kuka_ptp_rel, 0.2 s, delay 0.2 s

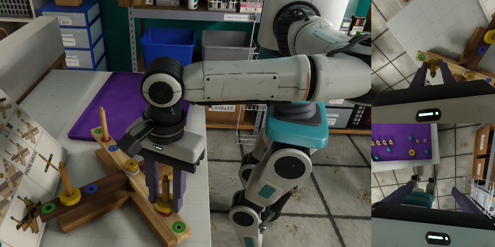R joints 141 38 -92 115 -41 98 -100, 277 -128 347, 0 0 -100, 0 -100 0, 128. L joints 68 113 -74 99 -82 85 69, 241 623 109, -1 0 -100, 99 -13 -1, 40. Torso joints 385. Base. Camera 102 991 568, 22 -79 -57, -95 -29 3

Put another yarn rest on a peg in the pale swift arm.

L: PTP_REL {A1 -0.30, A2 -0.20, A3 -0.82, A4 -0.08, A5 -0.09, A6 -1.03, A7 0.00}
L: GRIP(51.5)
